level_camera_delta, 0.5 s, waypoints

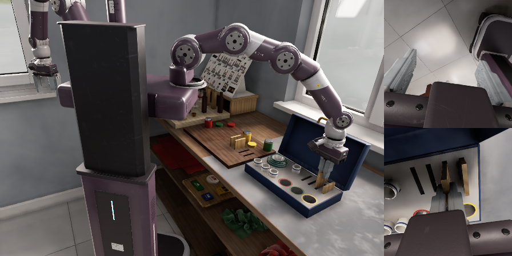R 496 547 804, 0 100 0, 50 0 -86, 7. L -662 387 1207, 0 100 0, 97 0 -22, 94. Base. Camera 645, 1 42 91, 100 -3 0

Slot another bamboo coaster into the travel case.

R501514501499500499493 L500500500 B500500500
